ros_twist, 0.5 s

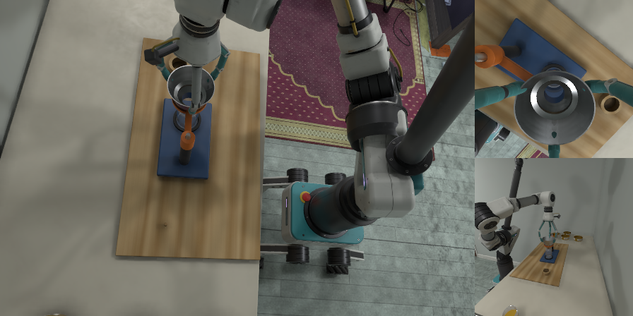R 578 -102 179, -1 -1 -100, 14 -99 1, 81, tips 0 -46 199, 41 24 199, -40 24 199. Camera 587 262 817, -17 -33 -93, -98 -6 19

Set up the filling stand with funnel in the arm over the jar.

twist: {linear: {x: 0.001, y: -0.001, z: -0.005}, angular: {x: 0.00, y: 0.00, z: 0.00}}
gripper: {position: 0.066}
thumb: {thumb_x: 0.000, thumb_y: 0.000, thumb_z: 0.000}
index: {index_x: 0.000, index_y: 0.000, index_z: 0.000}
middle: {middle_x: 0.000, middle_y: 0.000, middle_z: 0.000}
